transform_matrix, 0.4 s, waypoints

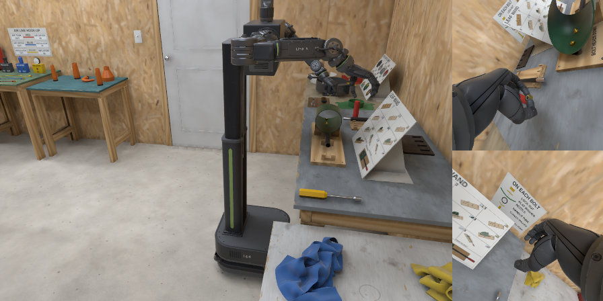R 462 -436 1252, 21 0 -98, 98 1 21, 45, tips 12 11 105, 18 67 105, 3 68 105, -11 68 102, -23 70 92. L 405 333 1013, 19 -4 -98, -73 67 -17, 4, tips 15 -26 91, 15 -48 91, 6 -38 53, -9 -36 47, -18 -35 43. Base. Camera 270 -1672 1595, -23 87 -43, 97 24 -3
right matrix: -0.005 0.978 0.209 0.462 1.000 0.005 -0.002 -0.436 -0.003 0.209 -0.978 1.252; gripper: 0.045; thumb: 0.012 0.011 0.105; index: 0.018 0.067 0.105; middle: 0.003 0.068 0.105; ring: -0.011 0.068 0.102; little: -0.023 0.070 0.092
left matrix: -0.662 -0.726 0.188 0.405 -0.743 0.668 -0.040 0.333 -0.096 -0.166 -0.981 1.013; gripper: 0.004; thumb: 0.015 -0.026 0.091; index: 0.015 -0.048 0.091; middle: 0.006 -0.038 0.053; ring: -0.009 -0.036 0.047; little: -0.018 -0.035 0.043
base: 0.000 0.000 0.000

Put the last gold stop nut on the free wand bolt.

right matrix: -0.005 0.978 0.209 0.461 1.000 0.005 -0.001 -0.437 -0.002 0.209 -0.978 1.251; gripper: 0.044
left matrix: -0.881 -0.457 0.118 0.396 -0.463 0.886 -0.025 0.195 -0.094 -0.077 -0.993 0.996; gripper: 0.000; thumb: 0.016 -0.033 0.088; index: 0.016 -0.041 0.088; ring: -0.009 -0.035 0.047; little: -0.018 -0.034 0.043
